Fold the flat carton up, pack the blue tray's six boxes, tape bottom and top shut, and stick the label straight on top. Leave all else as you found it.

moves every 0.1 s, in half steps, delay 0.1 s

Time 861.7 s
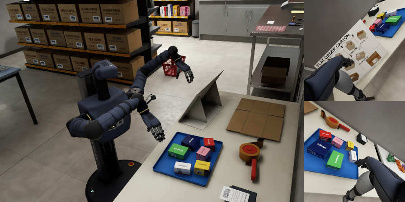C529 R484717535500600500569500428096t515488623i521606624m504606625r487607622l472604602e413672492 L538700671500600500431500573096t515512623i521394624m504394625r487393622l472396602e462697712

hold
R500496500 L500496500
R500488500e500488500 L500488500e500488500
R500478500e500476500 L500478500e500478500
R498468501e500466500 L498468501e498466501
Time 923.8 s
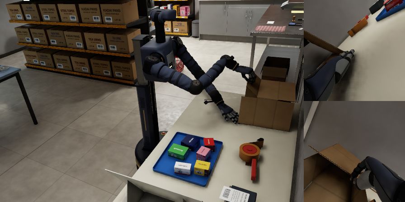C529 R644694628533593485585464462000t515541622i517555624m504557625r487555622l473554608e546681593 L608767619514596476453528583029t555396574i527357597m507348603r481355597l460378585e578722730

R467494421e456498448 Lm497503503r499506506
R467494427e458498454 Lm497503503r500506507
R481498454e473498472 L503514503
R496500482
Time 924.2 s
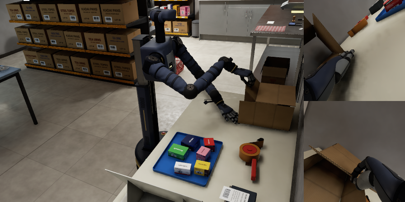C529 R637692613532594485585465462000t515541622i517555623m504556625r487554622l473554608e537681583 L607767619515596476453528584029t555396574i527357597m506348603r481355596l460378585e578722730

Rt505528485r501495498 Lm497502502r501506507
Lr501507507
Lm496502502r501507508
Lr501507508
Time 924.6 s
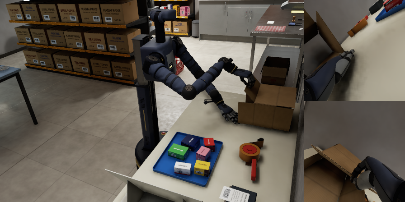C529 R637692612532594485585465461000t515541622i517555623m504556625r487554622l473554608e537681584 L608767619514596476453528584029t555396574i527357597m506347603r481354596l460378585e578721730

L498504513r502507508
L488478536m496501502r502506507
R500500500 L478460561m495501501
L466460582m495500499r502506505e508500580
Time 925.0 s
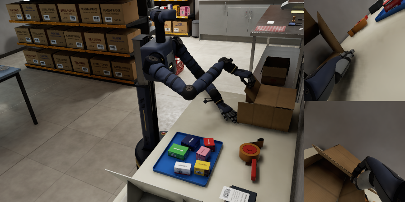C529 R637692612531594485585465461000t515541622i517555623m504556625r487553621l473554608e538681584 L606764624513597478452526584027t555396574i527357597m504351607r482358601l460378585e579722737

R503494503501502502500 L468470599m498499499r502505504e503496597
R517492500501504502500i503483492r500498500 L489482610m500497497r502505504e505486609
R523486500501506502500 L521484616m503497496r500496496
R520482503501506504500m500491495r500499500 L538486618m504497497r499493493
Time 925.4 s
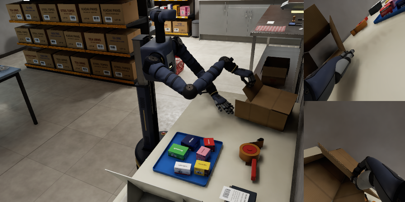C529 R639690612531594485585466459000t517541622i520555624m505554624r488551621l473554608e541679586 L602758645512597479451525584028t555396574i527357597m500349605r484363605l460378585e580719760

R499478509503506503500i499484493r500502501 L546486615r499493493
R457478516 L546484604
R420480520501502502500 L544482592
R401478521t501529485i499482492m501491495r501495497e468502469 L540482588
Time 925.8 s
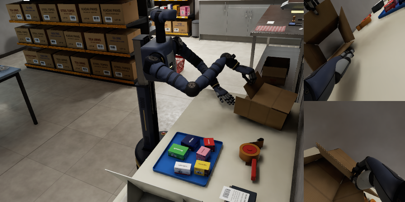C529 R637687614528595485584468456000t518542622i521556624m504554624r488553622l473554608e541678586 L610755667512597479451525584030t555396574i527357597m504346602r483355598l460378585e581710777

R397476522501502504500e467500467 L540480581
R396476523504500505500e471496472 L541480572
R396474523505500507500i492484492m500494497 L541476555
R396468519506500511500e481478477 L539470537
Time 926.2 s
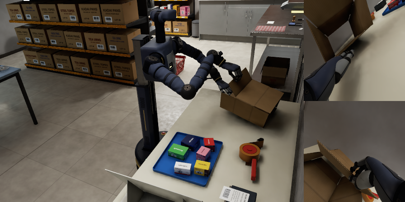C529 R612681619527595486584469455000t521540623i528554624m505552623r488549619l473554608e534678579 L620750686512597479451524584029t555396574i527357597m504347602r483355598l460378585e582694794

R397464516505500513500e483448470 L535466526r499500500
R398462513505500513500t498529484i495482491e480428467 L533466520
R399462515507500514500t497528485i496480490m500494497e473418465 L530464517m500501500
R398462513508500516500e464406466 L522458513m500500499
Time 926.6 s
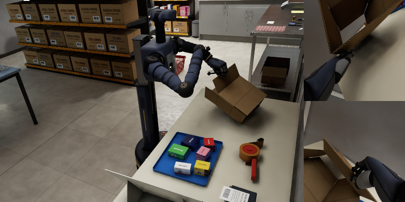C529 R590674623520597489585477453000t520542623i524557625m504551623r489548619l473554608e529665572 L627743691512597479451524584029t555396574i527357597m504347603r482355597l460378585e584687797

R396464512508500516500i498478490m500496498r500501501e455404470 L511454507e502484506
R395466510508500516500e450412473 L503452503t499500500e506474506
R419468500511500517500i502477489m501495498e443424478 L500454500t501500500
R477474477511500517500e444450480 L500462500t501500500
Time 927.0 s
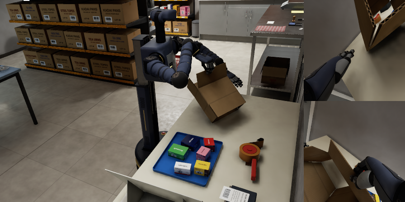C529 R571667625511599493587487452000t518543622i519557625m504551623r488549620l473554608e522650567 L630734693512597479451524584029t555396574i527357597m504347602r482355598l460378585e585683798

R531484457510502516500m501493497r500499499e455468487 L500476500
R572496446506500511500e468470493 L502488499
R577502453504500505500e487482498
R544502475e498494501
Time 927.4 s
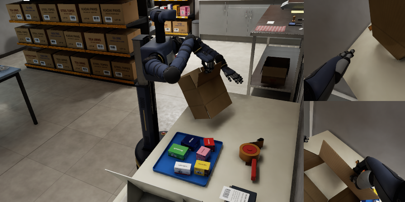C529 R576664616500600500588500452000t518543622i521556625m504553624r488550620l473554608e512640564 L630728693512597479451524584029t556396574i527357597m504347602r482355597l460378585e586680799

hold
R498498501t498527486i499478489
R498498501499500498500
R500500500
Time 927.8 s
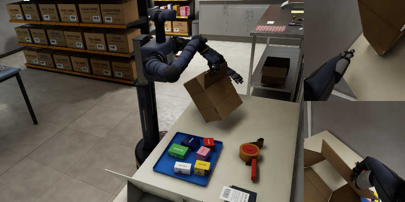C529 R579664615500600500587500452000t518542623i521556625m504552624r488549620l473554608e512640564 L630728693512597479451524584029t556396574i527357597m504347602r482355597l460378585e586680799

R504500499
R530508483499500498500
R565520464498500494500
R587532452495500493500
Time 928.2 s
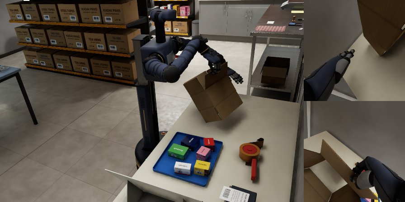C529 R584665612501600499587499452000t518542623i521556625m504552624r488549620l473554608e513642564 L630728693512597479451524584029t556396574i527357597m504347602r482355597l460378585e586680799

R590538450495500493500
R587546452495500493500e518524504
R584554455497498492500e519524506
R578556463498492494500
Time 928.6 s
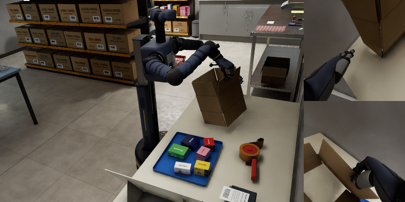C529 R601672603505600497587494452000t517543623i521556625m504553624r488550620l473554608e517646565 L630728693512597479451524584029t556396574i527357597m504347602r482355597l460378585e586680799

R577554477499482498500
R564534496499468498500t497526486r500497499
R545514518499456498500
R532500531501450496500i499476488
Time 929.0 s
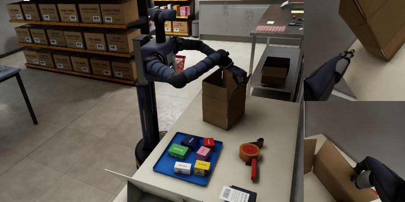C529 R618683598507600497594493468000t518544622i520557625m504553624r488550620l473554608e523652568 L630729693512597479451524584029t556396574i527357597m504347602r482355597l460378585e586680799

R527498535501448497500
R524498536499448498500t496525487r501496498
R520500537499450498500
R516500537501450497500e516504509 Le500500500
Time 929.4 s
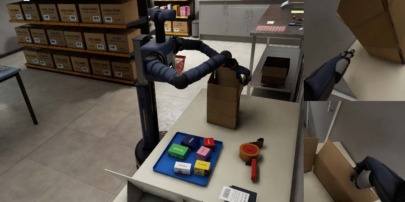C529 R624682606508600500600492505000t518544622i520557625m504553624r488549620l473554608e526655570 L630728693512597479451524584029t556396574i527357597m504347602r482355597l460378585e586680799

R514498538502450499500
R509496535502450499500
R505500537501448497500
R500500536499448498500
